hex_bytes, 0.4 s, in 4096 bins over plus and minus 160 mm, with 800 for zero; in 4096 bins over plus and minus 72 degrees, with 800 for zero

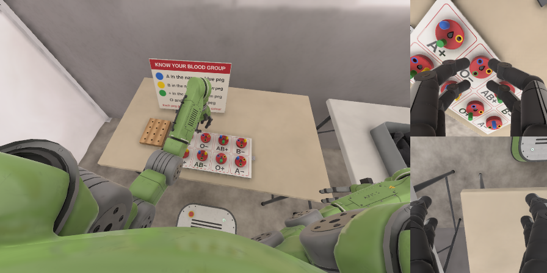R 558 657 85, 0 100 0, -99 0 16, 126, tips 18 -74 147, 18 74 147, -18 74 147, -18 -74 147. L -22 649 438, 1 100 0, 79 -1 62, 24, tips 18 20 147, 18 -20 147, -18 -20 146, -18 20 147. Base. Camera 766, 0 87 50, 100 0 0

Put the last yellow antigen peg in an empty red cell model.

8028047FD800800800000800800800800800800800800800800800800C064137BE800800800CE2800800800800800800800800800800800800800800800
